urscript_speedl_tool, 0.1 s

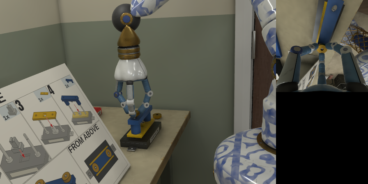R -34 304 847, 0 100 -1, 82 -1 -57, 24, tips 0 -20 146, 17 10 146, -18 9 145. Base. Camera 408, -2 29 96, 100 7 0

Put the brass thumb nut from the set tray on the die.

speedl(in_tool([0.001, 0.000, 0.015, 0.00, 0.00, 0.17]), a=5)
rq_move(239)
set_thumb([0.000, 0.000, 0.000])
set_index([0.000, 0.000, 0.000])
set_middle([0.011, -0.010, -0.010])
set_base([0.000, 0.000, 0.00])
